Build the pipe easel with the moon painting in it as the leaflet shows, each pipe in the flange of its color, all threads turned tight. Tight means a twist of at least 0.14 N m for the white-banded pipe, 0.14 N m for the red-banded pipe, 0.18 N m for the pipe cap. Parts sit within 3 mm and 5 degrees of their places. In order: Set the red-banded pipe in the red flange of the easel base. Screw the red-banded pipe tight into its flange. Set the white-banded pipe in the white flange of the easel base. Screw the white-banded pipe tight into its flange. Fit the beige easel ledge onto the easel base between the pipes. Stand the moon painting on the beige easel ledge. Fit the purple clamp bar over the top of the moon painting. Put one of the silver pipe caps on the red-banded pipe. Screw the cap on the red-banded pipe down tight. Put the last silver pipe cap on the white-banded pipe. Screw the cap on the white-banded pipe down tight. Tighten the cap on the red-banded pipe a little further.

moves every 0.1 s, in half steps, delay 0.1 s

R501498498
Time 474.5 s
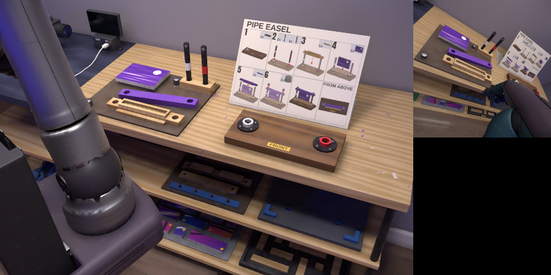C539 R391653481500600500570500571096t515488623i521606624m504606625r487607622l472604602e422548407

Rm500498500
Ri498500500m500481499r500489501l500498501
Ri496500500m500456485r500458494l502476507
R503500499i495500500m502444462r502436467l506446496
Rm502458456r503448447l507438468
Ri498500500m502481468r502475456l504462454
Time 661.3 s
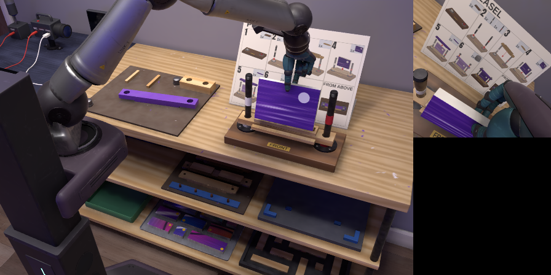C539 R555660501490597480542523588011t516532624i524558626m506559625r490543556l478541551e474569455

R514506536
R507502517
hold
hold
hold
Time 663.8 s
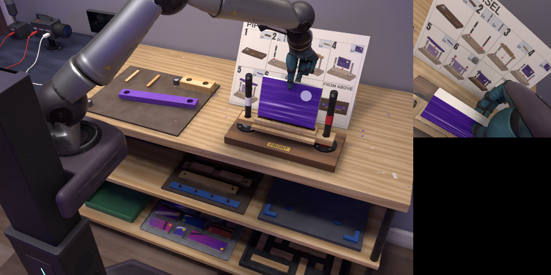C539 R558662507488597479545524586011t516532624i524558626m506559625r490543556l478541551e477575461

R498508499
R499506502
R501504504
R500502506
R500500506503500499500
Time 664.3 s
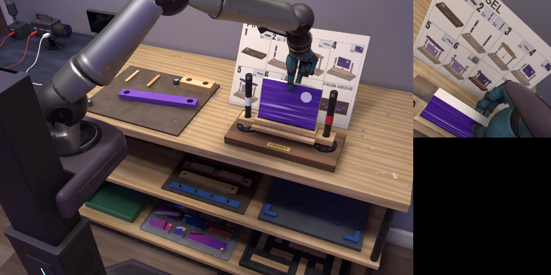C539 R558664508489597479545523586011t516532624i524558626m506559625r490543556l478541551e478575461

R497502501503500497500
R495502496505500497500
R494502494505500497500
R496500494i498491496
hold
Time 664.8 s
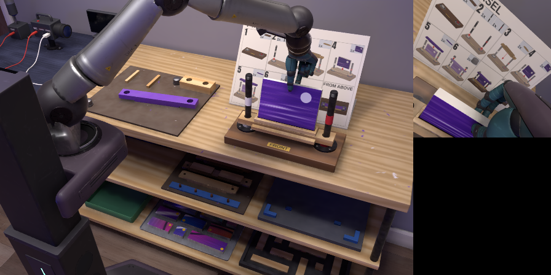C539 R558665508490598482545521587011t516532624i524558626m506559625r490543556l478541551e478575461

hold
hold
R494498492508500496500
R491498482513500494500
R487498475518498491500
R484500472520498492500
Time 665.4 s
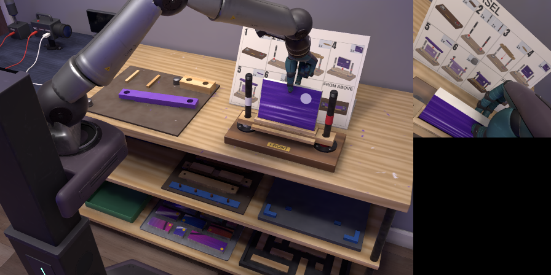C539 R558665507492598485545517587011t516532624i523558625m506559625r490543556l478541551e477574458

R483502474520500490500
R485504474520500490500
R486504477518500491500
R489502482514500494500
Rt501513497i499491497m500494497
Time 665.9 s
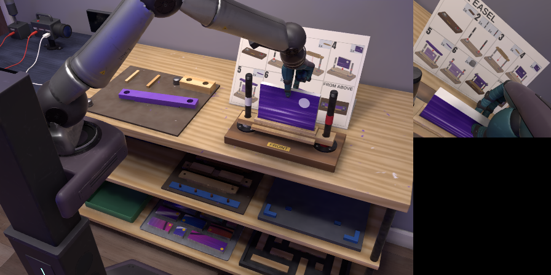C539 R555666502498600498546503589011t516532624i523558625m506558625r490543556l478541551e476571447

R494500494
hold
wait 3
Rt501510497i499494498m500496498
Rt500503499i499498499m500499499
Rt500499500i500501500m500501500
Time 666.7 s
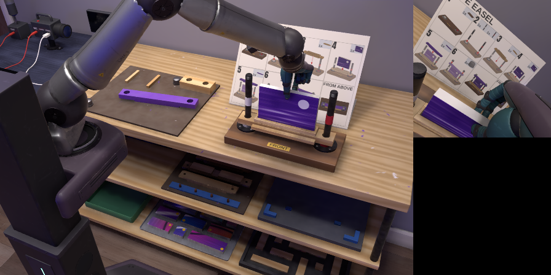C539 R555666501500600501546499589012t515531625i524558625m506559625r490543556l478541551e475570444

Rt500497500i500503500m500503500
Rt500495500i500505500m500505500
Rt500488500i501515500m500514500r500498504l500500503
Rt500492500i500512500m500511500r500499504l500499503
Rr500498507l501498506
Rr500500504l500499504
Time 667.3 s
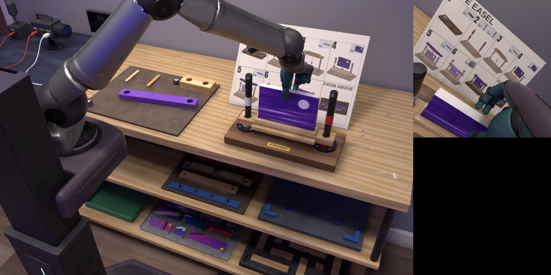C539 R555666501500600501546499589036t515521625i524572625m506572625r490542559l478541554e475570444

Rt500501500r500500504l500500503
Rr500500502l500500502
Rr500500502
hold
Rr500499501l501500501
Rr500499501
hold
Rr500500501l500499501
R496488499t500490500i500509500m500510500
R496466499
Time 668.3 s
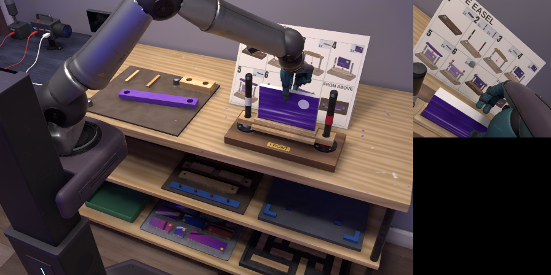C539 R555666501500600501546499589036t515521625i524572625m506572625r490540566l479539559e475570444

R486440506
R467414517498498499500
R439410533
R413422548496496501500
R393448560495494503500
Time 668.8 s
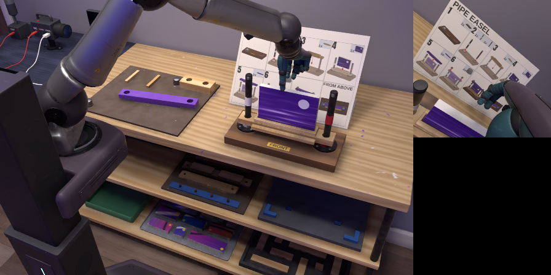C539 R551655503500600501545499589055t515512625i524581625m506582625r490540566l479539560e469564445

R382472565495494503500
R377488570495494503500
R375494569495494503500
R375500569493494502500
R377508570493494502500
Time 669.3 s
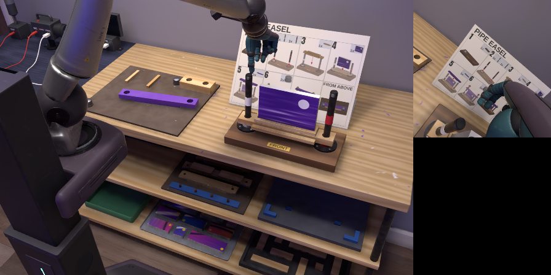C539 R529649516499600497542503591055t515511625i524581625m506582625r490540566l479539560e455555450

R379522568495494503500
R382538565495494503500
R387554563495494503500
R390564561495496503500
R393570560495496503500
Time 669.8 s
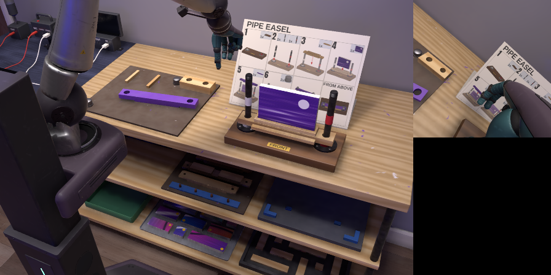C539 R505654530497600493538507592055t515511625i524581625m506582625r490540566l479539560e446551457

R393572558495496503500
R393572558496494501500
R395572559496494501500
R395572559496494501500
R395572559496494501500
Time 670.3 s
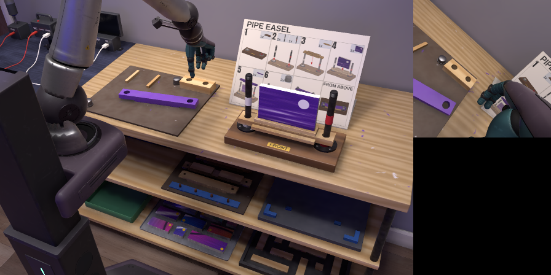C539 R484668542496599489535511593055t515511625i524581625m506582625r490540566l479539560e444553468

R395572559496496501500
R393572558496496501500
R393572558496496501500
R395572559496494501500
R404566555
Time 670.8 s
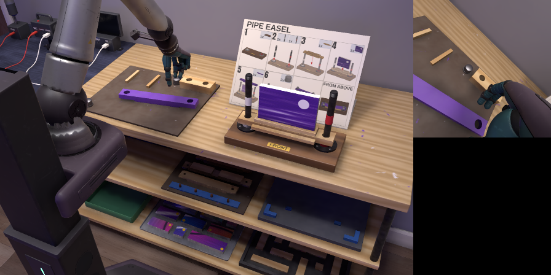C539 R464683554496599485532515594055t515511625i524581625m506582625r490540566l479539560e438558485

R418554545497496501500
R442538530
R468520515
hold
hold
